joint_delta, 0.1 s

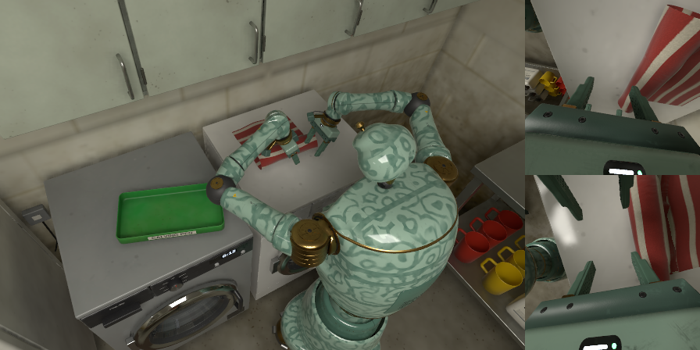R joints 106 39 -87 110 125 -86 9, 485 -73 105, 2 37 -93, 100 -5 0, 64. L joints 94 27 -72 103 124 -101 13, 490 20 104, -2 -39 -92, 100 -4 -1, 63. Torso joints 232. Base. Camera -198 601 1105, 51 -34 -79, -50 -87 5

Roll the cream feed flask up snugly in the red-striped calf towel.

R499500500498500500499503 L499499500498500500499503 B500500500
